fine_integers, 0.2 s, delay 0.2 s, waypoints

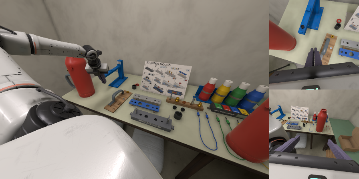R 164 -332 458, 71 46 -53, 52 -85 -4, 128. L 284 692 204, 25 36 -90, 81 -59 0, 4. Base. Head 54 35. Camera 122 71 547, 48 66 -57, 81 -59 0
16432,-33154,45781,-24299,-6534,-13247,12800,28430,69210,20412,-25611,-13086,-5861,405,0,0,0,9434,6116

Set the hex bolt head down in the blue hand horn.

16505,-33111,45778,-24299,-6532,-13245,12800,29447,71514,22835,-24275,-14843,-5681,0,-46,-4,3,9244,6109
